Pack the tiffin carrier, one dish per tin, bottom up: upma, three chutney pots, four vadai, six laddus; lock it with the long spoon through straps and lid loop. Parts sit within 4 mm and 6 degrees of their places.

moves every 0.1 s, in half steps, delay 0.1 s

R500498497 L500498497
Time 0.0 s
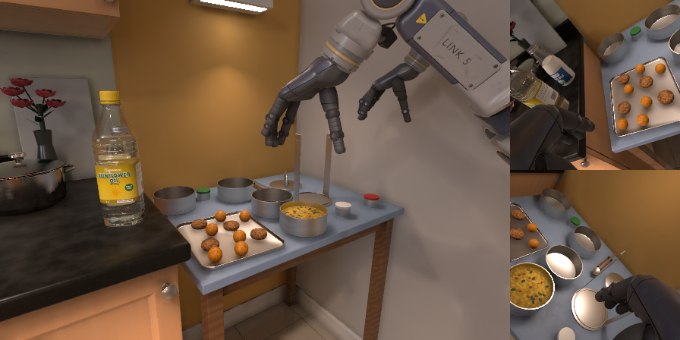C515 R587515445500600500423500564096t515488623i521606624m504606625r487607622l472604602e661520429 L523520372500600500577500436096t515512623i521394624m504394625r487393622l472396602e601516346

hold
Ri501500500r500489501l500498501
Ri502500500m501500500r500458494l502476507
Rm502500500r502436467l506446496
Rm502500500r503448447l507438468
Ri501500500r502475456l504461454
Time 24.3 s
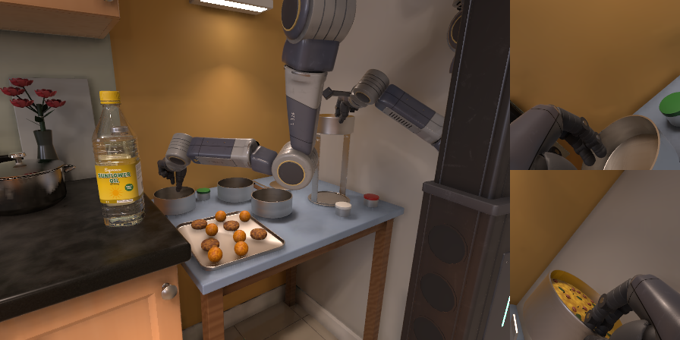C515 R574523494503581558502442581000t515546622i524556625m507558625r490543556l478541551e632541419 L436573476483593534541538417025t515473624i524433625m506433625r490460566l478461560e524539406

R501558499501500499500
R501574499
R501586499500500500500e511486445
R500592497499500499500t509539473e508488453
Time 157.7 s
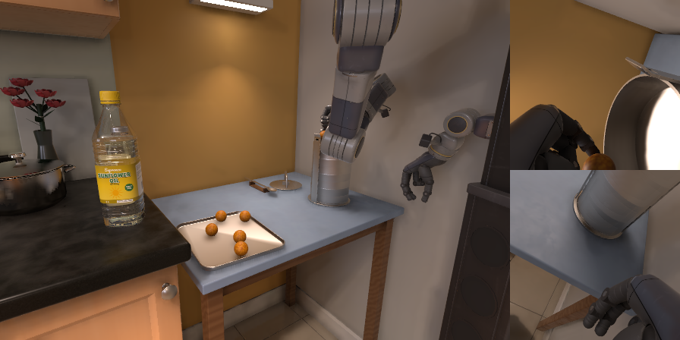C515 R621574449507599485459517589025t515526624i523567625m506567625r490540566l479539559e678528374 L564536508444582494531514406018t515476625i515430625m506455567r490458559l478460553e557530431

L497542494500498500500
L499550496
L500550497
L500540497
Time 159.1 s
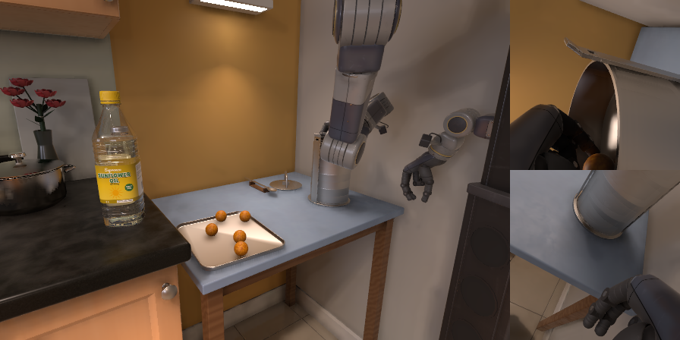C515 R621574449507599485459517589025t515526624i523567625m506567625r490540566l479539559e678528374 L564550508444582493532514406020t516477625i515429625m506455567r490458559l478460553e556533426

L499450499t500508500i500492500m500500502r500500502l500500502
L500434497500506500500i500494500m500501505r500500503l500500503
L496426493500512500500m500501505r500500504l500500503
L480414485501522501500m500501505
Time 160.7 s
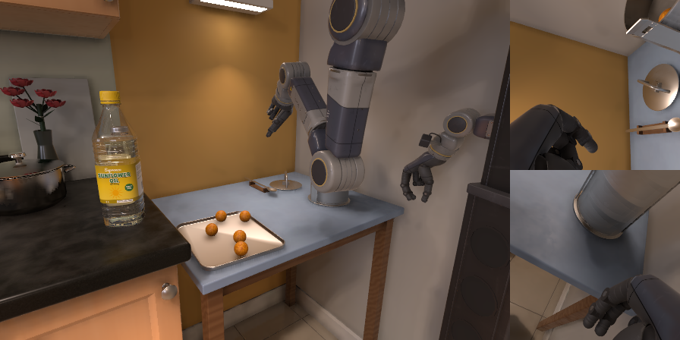C515 R621574449508599485459517589025t515526624i523567625m506567625r490540566l479539559e678528374 L513532490454584528463510408032t515486625i515421625m506457574r490460566l478461560e545541400

L422560456489528500500
L427564453487526501500
L432568452486526503500
L436572451487526504500
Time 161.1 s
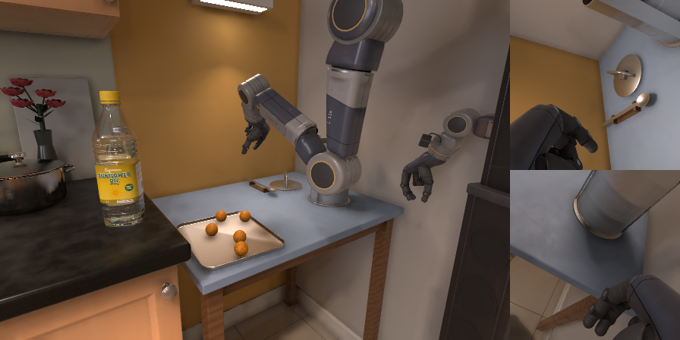C515 R621574449508599485459517590025t515526624i523567625m506567625r490540566l479539559e678528374 L496546481460587530445503417032t515486625i515421625m506457574r490460566l478461560e543541400

L442576451486526505500
L446580449483524505500
L449582452484524507500
L457584458484524507500
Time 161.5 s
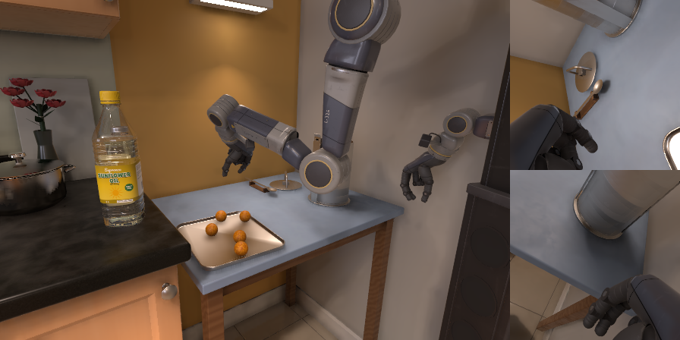C515 R620574449508599485459517590025t515526624i523567625m506567625r490540566l479539559e678528374 L482563470463589528430493429032t515486625i515421625m506457574r490460566l478461560e539540401

L465584467486522508500
L478570477489518505500
L489550488491512505500
L499526496
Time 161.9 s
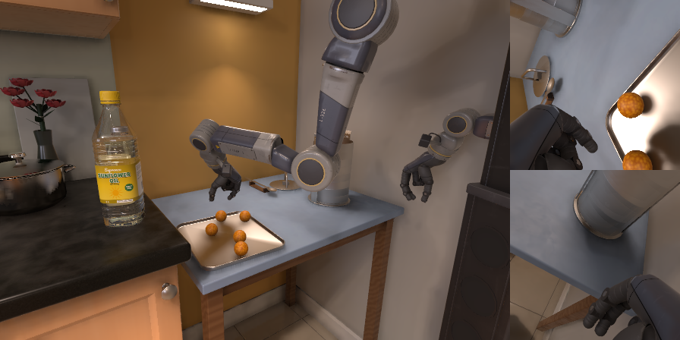C515 R620574449508599485459517590025t515526624i523567625m506567625r490540566l479539559e678528374 L474581463464590525420483443032t515486625i515421625m506457574r490460566l478461560e535539403

hold
hold
hold
hold
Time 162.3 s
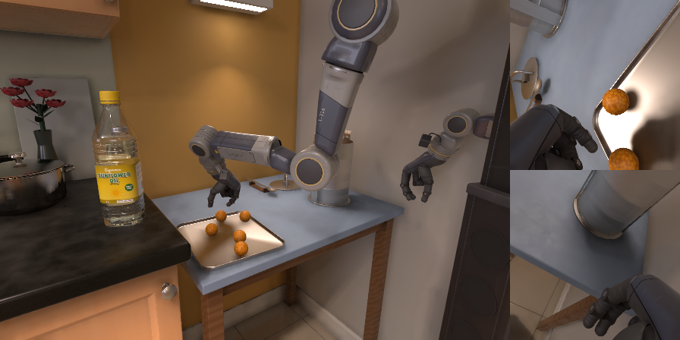C515 R620574449508599485459517590025t515526624i523567625m506567625r490540566l479539559e678528374 L474584463463590524419481445032t515486625i515421625m506457574r490460566l478461560e534539403

hold
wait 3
L504524499500502500500t500495500i500505500
L504548499
L504548499t500495500i500505500
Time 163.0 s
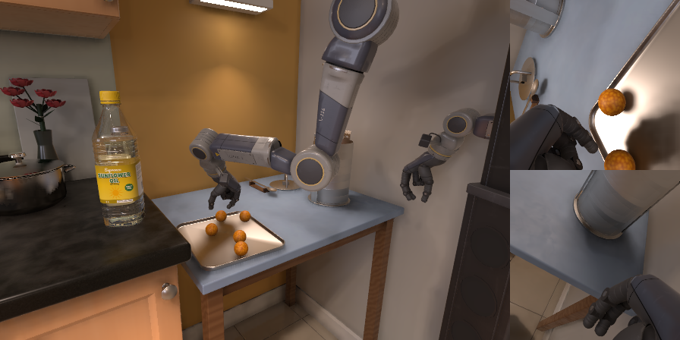C515 R620574449508599485459517590025t515526624i523567625m506567625r490540566l479539559e678528374 L474588463463590524418481446029t515484625i515423625m506457574r490460566l478461560e535539403

L501532499t500495500i500505500
L501516499t500495500i500505500
Lt500495500i500505500
Lt500495500i500505500
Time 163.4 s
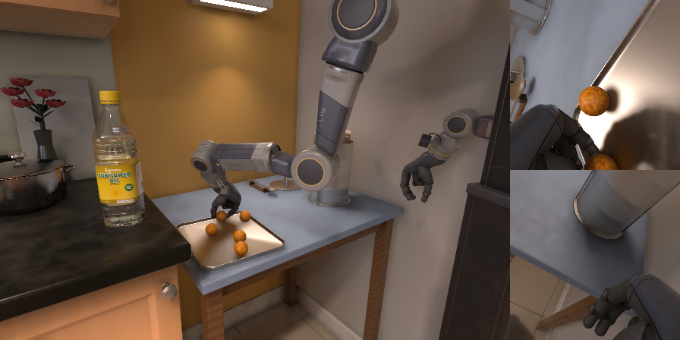C515 R620574449508599485459517590025t515526624i523567625m506567625r490540566l479539559e678528374 L474594463463590524418481446020t515478625i515429625m506457574r490460566l478461560e535539403

Lt500499500i500501500
Lt501495499i501505499m500500499r500499499l501499499
Lt501494498i501506498m500500497r500500497l501500497
Lt501492498i501508498
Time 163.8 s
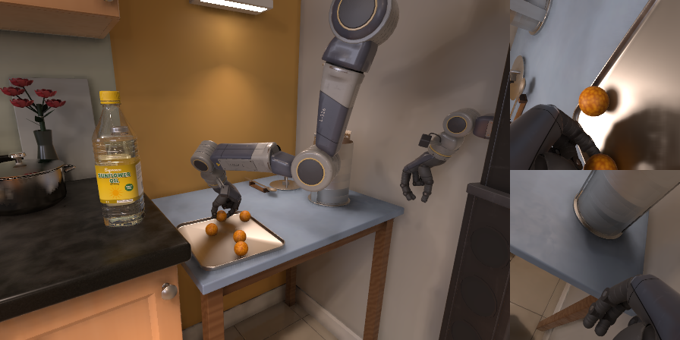C515 R620574449508599485459517589025t515526624i523567625m506567625r490540566l479539559e678528374 L474594463463590524418481446018t515476625i515431625m507457573r490460565l479461559e535539402

L501496499t500493499m500500497r500500497l501500497
L501484499m500500497r500500497l501500497
L504468499m500500497
L511446503501498499500m500500497r500499498l500499498
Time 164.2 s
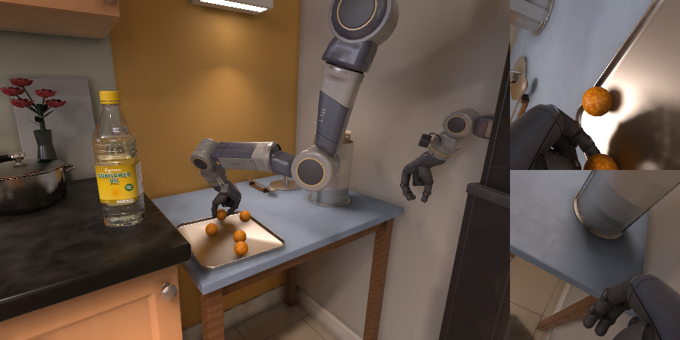C515 R620574449508599485459517590025t515526624i523567625m506567625r490540566l479539559e678528374 L474592463463590524418481446017t515476625i515432625m507456569r490460562l479461555e535539402

L520426509
L538416519501498499500
L557414528503496497500m500499499r500499499l500499499
L569418537503496497500
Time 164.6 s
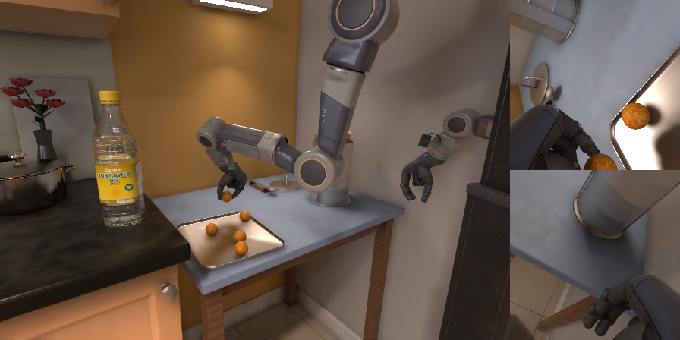C515 R620574449508599485459517589025t515526624i523567625m506567625r490540566l479539559e678528374 L480576466463590524419482444017t515476625i515432625m507456567r490459560l479460554e537540402

L574424540500496497500
L577430545500496497500
L577434548501496499500
L578436550501496499500
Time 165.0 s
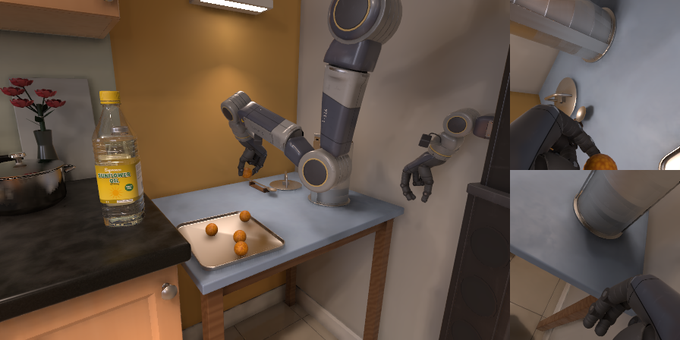C515 R621574449508599485459517590025t515526624i523567625m506567625r490540566l479539559e678528374 L497560476464590524421484441017t515476625i515432625m507456566r490459559l478459553e540540402

L580438551501494499500
L581440552501494499500
L580442554501496499500
L581444555501496499500
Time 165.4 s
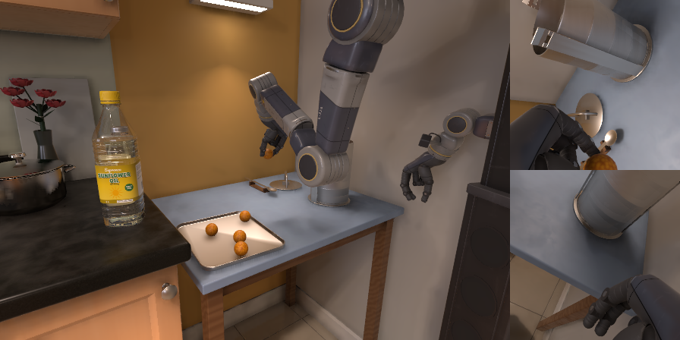C515 R621574449508599485459517590025t515526624i523567625m506567625r490540566l479539559e678528374 L514547488464590523423485438017t515476625i515432625m507456566r490459559l478459553e539539407

L582446554500494500500
L584448552500494500500
L585452554500494500500
L588454554499494501500
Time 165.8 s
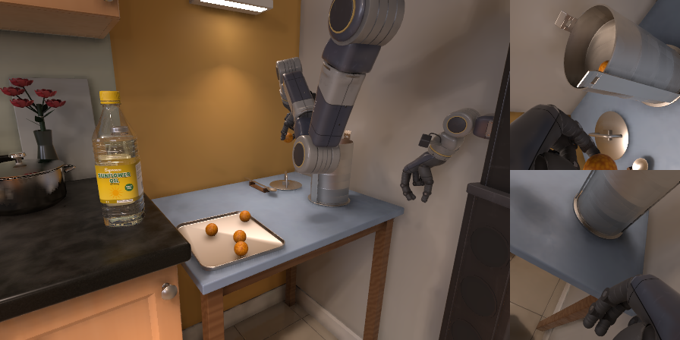C515 R621574449508599485459517590025t515526624i523567625m506567625r490540566l479539559e678528374 L532535500463590521426484435017t515476625i515432625m507456566r490459559l478459553e537536418

L592458553499494501500
L594468551501494501500
L594480548501494501500
L581502541499494501500
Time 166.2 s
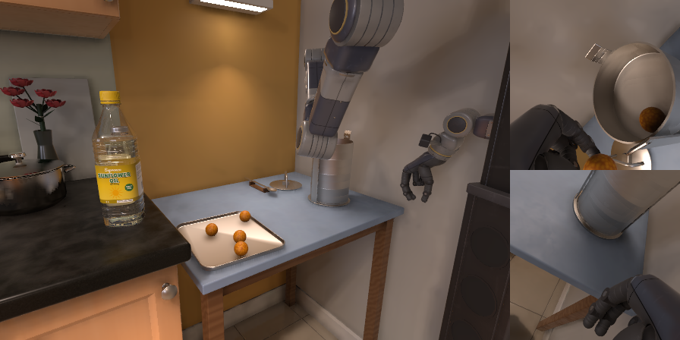C515 R621574449508599485459517590025t515526624i523567625m506567625r490540566l479539559e678528374 L552528512460590518429483432017t515476625i515432625m507456566r490459559l478459553e540529432

L563524531499496501500
L536540518
L515542507
L503528500
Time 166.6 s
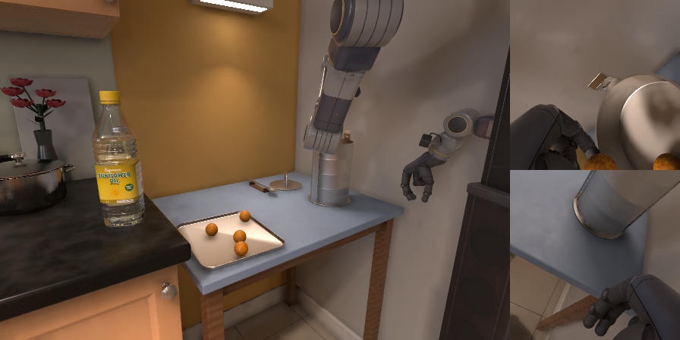C515 R621574449507599485459517589025t515526624i523567625m506567625r490540566l479539559e678528374 L564534518459590516431481430017t515476625i515432625m507456566r490459559l478459553e545527437

L500510497500500500500
hold
hold
L499520499
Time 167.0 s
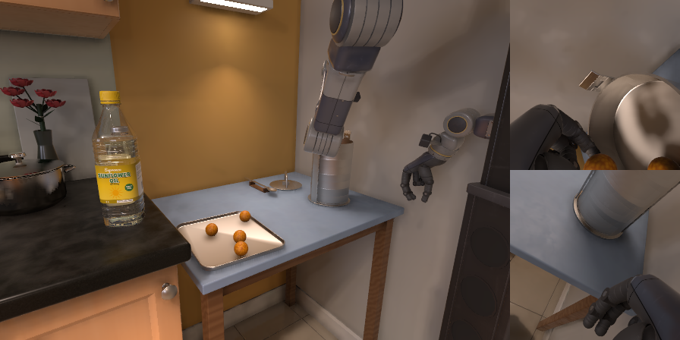C515 R621574449508599485459517589025t515526624i523567625m506567625r490540566l479539559e678528374 L564536518459590516431481430017t515476625i515432625m507456566r490459559l478459553e545528435

L499544499
L499554499
L499550499503498500500
L499540499
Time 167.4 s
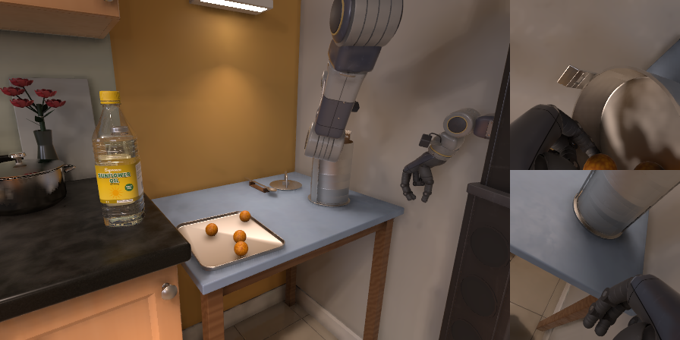C515 R621574449508599485459517590025t515526624i523567625m506567625r490540566l479539559e678528374 L564545518459590516431481430017t515476625i515432625m507456566r490459559l478459553e545530431

L500524497
L500510497
hold
hold
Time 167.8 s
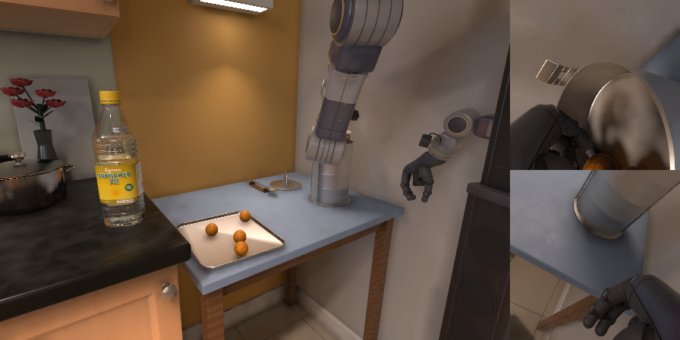C515 R621574449508599485459517590025t515526624i523567625m506567625r490540566l479539559e678528374 L564550518459590516432481429017t515476625i515432625m507456566r490459559l478459553e545532428

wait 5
Lt499496499i500503500
L500498497t500501500i500501500
Lt500502500i500499500
L500494497t500503500i500498500
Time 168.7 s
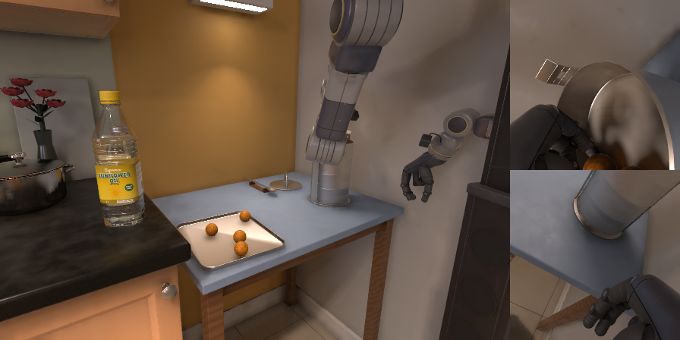C515 R621574449508599485459517590025t515526624i523567625m506567625r490540566l479539559e678528374 L564550518459590516432482429018t515476625i515431625m507456566r490459559l478459553e545532428

L500472497t500503500i500496500
L500448497t500508500i500492500m500500502r500500502l500500501
L497432497501498496500t500508500i500492500m500501505r500500503l500502503
L496424493502494493500t500506500m500500505r500500503
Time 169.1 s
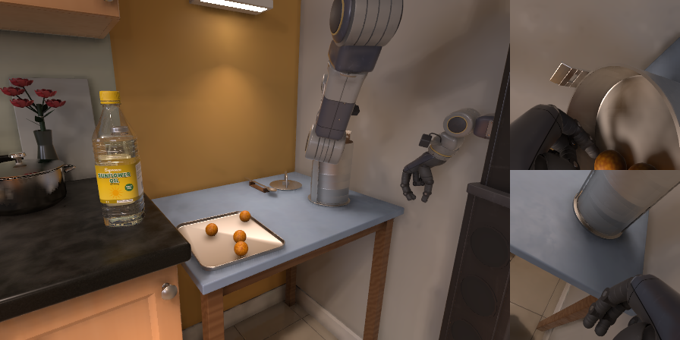C515 R621574449508599485459517590025t515526624i523567625m506567625r490540566l479539559e678528374 L564545518459590517432482429024t515480625i515427625m507456567r490459560l478459553e545531430

L486418477500490489500m500501505r500500503l501501503
L475420457502488484500l501501502
L459442431502484484500m500500502r500500502l500500502
L449466413500484483500m500500501r500500502l500500502
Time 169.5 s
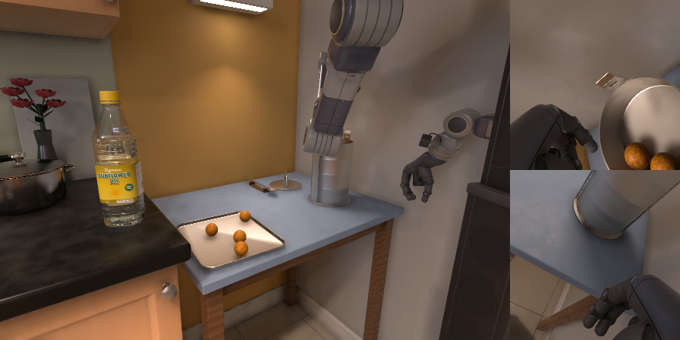C515 R621574449507599485459517589025t515526624i523567625m506567625r490540566l479539559e678528374 L562528513465593515435488425032t515486625i515421625m507457573r490459563l479461557e544528434

L441492407500484483500
L431512408500484483500r500501501
L427526412499482484500r500501501
L425534419499482484500
